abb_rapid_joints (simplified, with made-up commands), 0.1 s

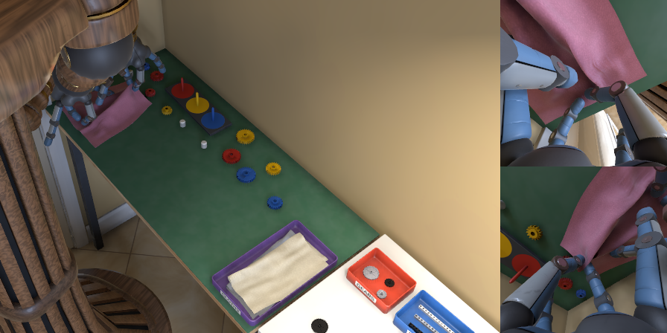R joints -65 41 57 52 -34 -80 -52, 607 207 843, 0 0 -100, 26 97 0, 0, tips 0 -10 181, 126 0 173, 0 10 182, -116 0 177. L joints 61 -20 -39 105 -11 -90 63, 428 275 793, 0 -2 -100, -6 -100 2, 7, tips 0 16 173, 136 0 166, 0 -11 171, -133 0 169. Torso joints 575. Base. Camera -559 -953 2297, 56 34 -75, 55 -84 3
T_ROB_R: MoveAbsJ [-64.9,41.4,56.8,52.2,-34.1,-80.0,-52.4], v10, fine, tool0;
T_ROB_R: g_MoveTo 0.0;
T_ROB_R: Set_thumb [0.0,-9.7,180.5];
T_ROB_R: Set_index [126.1,-0.3,172.8];
T_ROB_R: Set_middle [0.3,9.7,182.1];
T_ROB_R: Set_ring [-115.7,0.0,177.4];
T_ROB_L: MoveAbsJ [60.8,-19.9,-38.8,105.3,-11.3,-89.6,62.7], v10, fine, tool0;
T_ROB_L: g_MoveTo 7.5;
T_ROB_L: Set_thumb [0.0,15.8,173.3];
T_ROB_L: Set_index [136.4,0.3,165.8];
T_ROB_L: Set_middle [-0.3,-11.3,171.2];
T_ROB_L: Set_ring [-132.6,0.0,168.6];
Set_torso [575.4];
Set_base [0.0,0.0,0.0];

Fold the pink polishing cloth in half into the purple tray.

T_ROB_R: MoveAbsJ [-65.0,41.4,56.8,52.3,-34.0,-80.0,-52.4], v10, fine, tool0;
T_ROB_R: Set_thumb [0.0,7.2,170.6];
T_ROB_R: Set_index [126.7,-0.3,172.4];
T_ROB_R: Set_middle [0.2,-14.8,166.4];
T_ROB_R: Set_ring [-115.5,0.0,177.4];
T_ROB_L: MoveAbsJ [60.8,-20.0,-38.7,105.4,-11.4,-89.5,62.7], v10, fine, tool0;
T_ROB_L: g_MoveTo 8.6;
T_ROB_L: Set_thumb [0.0,19.3,175.6];
T_ROB_L: Set_index [138.5,0.3,163.7];
T_ROB_L: Set_middle [-0.3,-16.5,174.4];
T_ROB_L: Set_ring [-138.1,0.0,163.6];
Set_base [0.0,-0.1,0.0];
